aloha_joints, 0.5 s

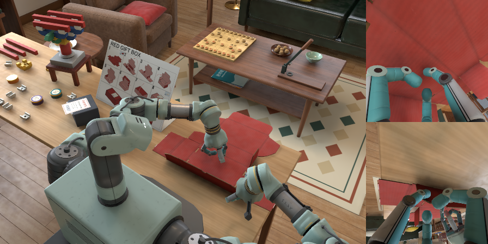R joints 67 46 -75 124 -142 90 141, 459 -129 793, 26 30 -92, -1 95 30, 10, tips 0 0 147, 17 9 108, -16 9 108. L joints 76 20 -85 74 -122 86 15, 591 47 758, 7 -27 -96, 97 -20 13, 10, tips 0 -1 146, 16 -10 108, -16 -10 108. Torso joints 264. Base. Camera -249 -412 1806, 59 46 -67, 61 -79 0
[1.328, 0.355, -1.475, 1.293, -2.122, 1.494, 0.265, 0.07, 0.000, -0.001, 0.146, 0.016, -0.010, 0.108, -0.016, -0.010, 0.108, 1.161, 0.803, -1.317, 2.165, -2.485, 1.576, 2.457, 0.07, 0.000, 0.000, 0.147, 0.017, 0.009, 0.108, -0.016, 0.009, 0.108, 0.264, 0.000, 0.000, 0.000]

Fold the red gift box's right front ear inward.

[1.310, 0.350, -1.481, 1.279, -2.124, 1.486, 0.263, 0.11, 0.000, 0.008, 0.151, 0.016, -0.010, 0.108, -0.017, -0.010, 0.109, 1.179, 0.704, -1.238, 1.830, -2.144, 1.431, 2.049, 0.07, 0.000, 0.000, 0.147, 0.016, 0.009, 0.108, -0.016, 0.009, 0.108, 0.264, 0.000, 0.000, 0.000]
